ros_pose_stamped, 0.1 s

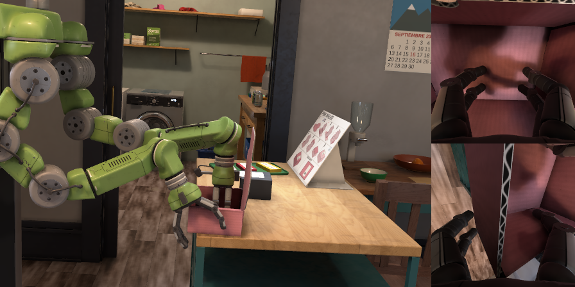R 515 -116 857, 51 -11 -85, 86 2 51, 102, tips 19 -59 146, 18 59 146, -18 58 147, -18 -58 147. L 574 44 867, 1 0 -100, 9 100 0, 61, tips 18 41 147, 18 -36 146, -18 -41 146, -18 37 147. Base. Camera 459 -1463 1364, 5 98 -18, 100 -4 6
right_pose: {position: {x: 0.5155, y: -0.1159, z: 0.8571}, orientation: {x: 0.685, y: 0.677, z: 0.146, w: 0.227}}
right_gripper: {position: 0.1020}
right_thumb: {thumb_x: 0.0187, thumb_y: -0.0591, thumb_z: 0.1464}
right_index: {index_x: 0.0184, index_y: 0.0590, index_z: 0.1464}
right_middle: {middle_x: -0.0184, middle_y: 0.0585, middle_z: 0.1471}
right_ring: {ring_x: -0.0184, ring_y: -0.0584, ring_z: 0.1470}
left_pose: {position: {x: 0.5735, y: 0.0438, z: 0.8675}, orientation: {x: 0.045, y: 0.999, z: 0.000, w: 0.003}}
left_gripper: {position: 0.0613}
left_thumb: {thumb_x: 0.0184, thumb_y: 0.0411, thumb_z: 0.1466}
left_index: {index_x: 0.0184, index_y: -0.0362, index_z: 0.1463}
left_middle: {middle_x: -0.0184, middle_y: -0.0411, middle_z: 0.1465}
left_ring: {ring_x: -0.0184, ring_y: 0.0370, ring_z: 0.1465}
base: {forward: 0.0000, left: 0.0000, turn_left: 0.000}

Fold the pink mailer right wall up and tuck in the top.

right_pose: {position: {x: 0.5147, y: -0.1234, z: 0.8485}, orientation: {x: 0.699, y: 0.666, z: 0.138, w: 0.222}}
right_gripper: {position: 0.0862}
right_thumb: {thumb_x: 0.0183, thumb_y: -0.0590, thumb_z: 0.1464}
right_index: {index_x: 0.0184, index_y: 0.0372, index_z: 0.1482}
right_middle: {middle_x: -0.0184, middle_y: 0.0582, middle_z: 0.1470}
right_ring: {ring_x: -0.0184, ring_y: -0.0583, ring_z: 0.1469}
left_pose: {position: {x: 0.5686, y: 0.0477, z: 0.8437}, orientation: {x: 0.042, y: 0.999, z: 0.001, w: -0.016}}
left_gripper: {position: 0.0463}
left_thumb: {thumb_x: 0.0184, thumb_y: 0.0414, thumb_z: 0.1466}
left_index: {index_x: 0.0184, index_y: -0.0301, index_z: 0.1465}
left_middle: {middle_x: -0.0184, middle_y: -0.0423, middle_z: 0.1467}
left_ring: {ring_x: -0.0184, ring_y: 0.0486, ring_z: 0.1486}
base: {forward: 0.0000, left: 0.0001, turn_left: 0.000}
